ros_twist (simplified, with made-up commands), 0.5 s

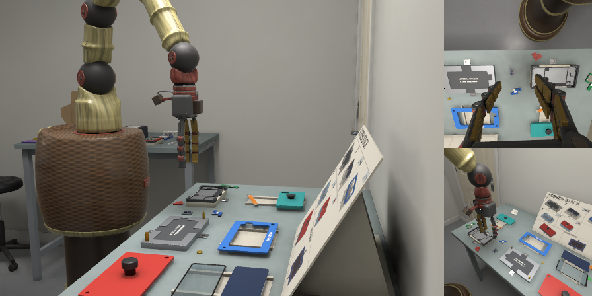R 424 -332 153, 0 0 -100, 7 100 0, 74. Camera 700 -1575 389, -14 98 -16, 99 14 -2

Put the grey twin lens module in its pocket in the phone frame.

twist: {linear: {x: 0.004, y: -0.037, z: -0.158}, angular: {x: -0.01, y: 0.00, z: -0.11}}
gripper: {position: 0.034}
